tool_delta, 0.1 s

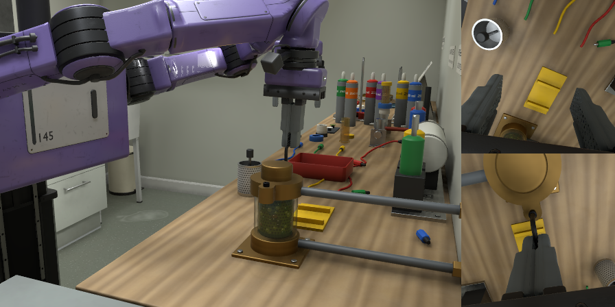R 105 152 780, -4 100 1, -92 -4 39, 4. L 138 106 967, 0 100 0, 99 0 -15, 76. Base. Camera 323, 0 22 98, 100 0 0

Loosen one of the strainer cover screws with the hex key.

R506519501499503417496 L500500500 B500500500
